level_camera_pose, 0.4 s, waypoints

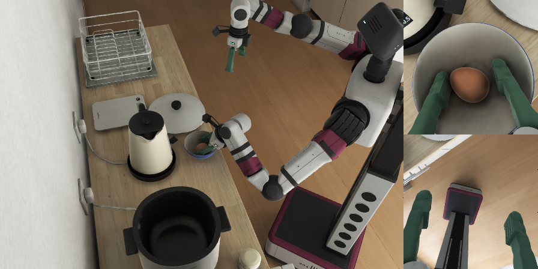R 135 872 1167, 0 100 0, 49 0 87, 100. L 6 1090 924, -61 77 18, 28 1 96, 58. Camera 1126, 0 74 67, 100 -1 0
R534718542500600500549500587100 L501773481439577518528501596058

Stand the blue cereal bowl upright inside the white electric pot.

L507753476443579520520489597048
